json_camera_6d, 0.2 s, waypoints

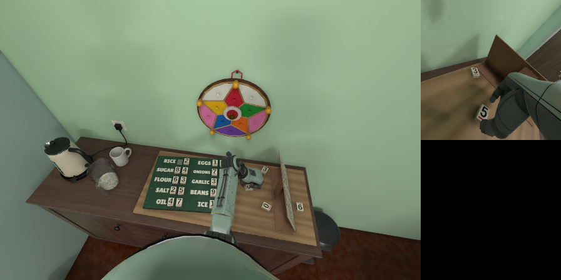R 210 233 1001, 0 66 75, 99 -8 6, 28, tips 19 23 149, 20 89 150, 8 52 89, -13 49 79. Base. Head -16 49. Camera 968, 0 -66 -75
{"arm": {"position": [0.210, 0.233, 1.001], "rotation": [-0.100, -0.745, 0.659, 0.995, -0.077, 0.063], "gripper": 0.028, "thumb": [0.019, 0.023, 0.149], "index": [0.020, 0.089, 0.150], "middle": [0.008, 0.052, 0.089], "ring": [-0.013, 0.049, 0.079]}, "base": [0.000, 0.000, 0.000], "head": [-0.286, 0.850]}

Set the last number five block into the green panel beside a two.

{"arm": {"position": [0.210, 0.233, 1.002], "rotation": [-0.102, -0.745, 0.659, 0.995, -0.081, 0.062], "gripper": 0.028, "thumb": [0.020, 0.023, 0.149], "index": [0.020, 0.090, 0.149], "middle": [0.007, 0.052, 0.089], "ring": [-0.013, 0.049, 0.079]}, "base": [0.000, 0.000, 0.000], "head": [-0.286, 0.850]}
